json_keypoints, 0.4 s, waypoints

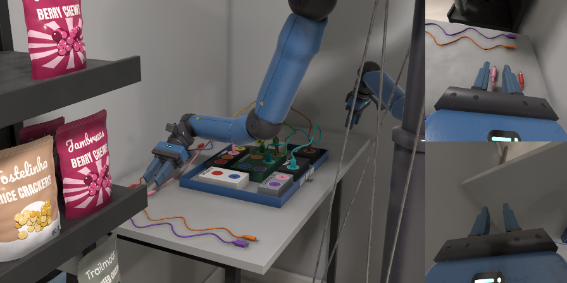R 550 -263 880, 39 -4 -92, -43 87 -22, 32. L 391 535 849, -49 71 -50, 82 57 1, 30. Base. Camera -1048 900 1468, 88 -34 -33, -36 -93 -1
{"right": {"points": [502.6, -258.5, 990.0, 560.8, -285.8, 885.4, 538.5, -240.6, 874.0]}, "left": {"points": [449.9, 449.7, 909.2, 411.4, 549.4, 849.1, 370.3, 520.7, 848.7]}, "base": [0.0, 0.0, 0.000]}

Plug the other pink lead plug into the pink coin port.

{"right": {"points": [502.9, -258.2, 989.9, 561.1, -285.5, 885.3, 538.8, -240.4, 873.9]}, "left": {"points": [445.3, 455.8, 877.4, 407.0, 555.7, 817.6, 365.7, 527.4, 817.6]}, "base": [0.1, 0.0, 0.000]}
